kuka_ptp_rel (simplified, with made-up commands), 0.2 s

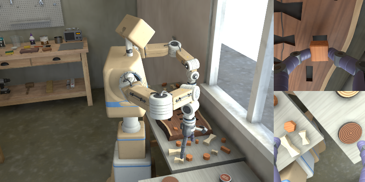R joints 115 67 -114 124 -84 7 -95, 301 -402 167, 0 0 -100, -50 -87 0, 126, tips 0 -74 146, 0 74 147. L joints 94 11 -110 81 -71 7 12, 420 147 90, 0 0 -100, 85 52 0, 22, tips 0 20 144, 0 -19 146. Torso joints 592. Base. Camera 81 -1409 996, -2 89 -45, 100 0 -4

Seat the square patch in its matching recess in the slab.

L: PTP_REL {A1 0.00, A2 0.18, A3 -0.11, A4 -0.15, A5 0.08, A6 0.06, A7 -0.32}
L: GRIP(7.5)
